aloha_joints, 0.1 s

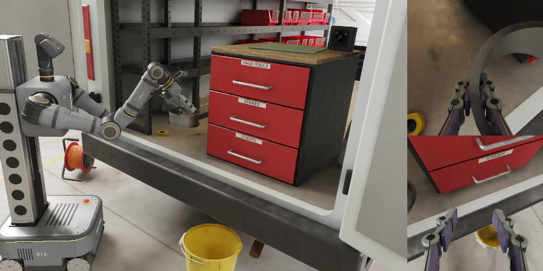R joints 67 -9 80 3 -105 167, 703 -113 881, 65 19 -74, 35 -94 7, 54. L joints 44 1 95 -4 -98 9, 686 247 742, 65 10 -75, 19 -98 3, 9. Torso joints 364. Camera 614 -1612 1305, 10 93 -35, 99 -9 4
[0.771, 0.025, 1.649, -0.076, -1.703, 0.150, 0.08, 1.163, -0.159, 1.402, 0.045, -1.835, 2.913, 0.51, 0.364]

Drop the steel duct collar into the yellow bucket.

[0.851, -0.111, 1.618, -0.089, -1.756, 0.071, 0.00, 1.162, -0.159, 1.404, 0.047, -1.835, 2.913, 0.51, 0.364]
